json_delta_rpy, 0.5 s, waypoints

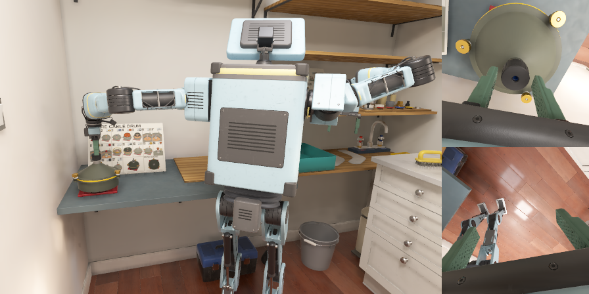R 326 -348 1117, 0 0 -100, 0 -100 0, 110. L -89 758 994, 0 0 -100, -78 -63 0, 50. Base. Camera -1109 -191 1359, 92 30 -25, 31 -95 3

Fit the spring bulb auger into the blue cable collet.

{"right": {"position": {"x": -0.1, "y": -0.2, "z": 0.2}}, "left": {"position": {"x": 67.5, "y": -69.5, "z": 29.3}}, "base": {"forward": 0.1, "left": -0.1, "turn_left": 0.0}}
